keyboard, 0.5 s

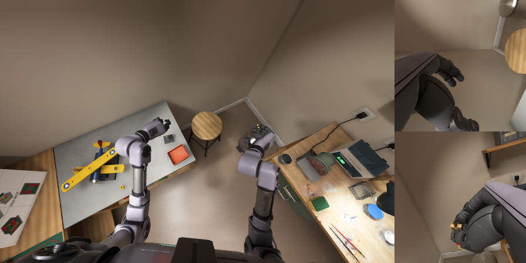R 287 573 245, -1 56 83, 97 -20 14, 0, tips 15 38 124, 21 53 125, 5 54 125, -11 45 120, -28 49 110. L -206 643 288, -21 67 71, -96 0 -28, 70, tips 15 -4 124, 24 -89 126, 5 -89 125, -11 -40 66, -27 -38 59. Base. Camera 984, 0 93 36, 100 0 0

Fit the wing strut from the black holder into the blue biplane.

R> x1 L> a2 f53 s1 x20 thumb 0 -9 0 index -1 10 0 middle 0 9 0
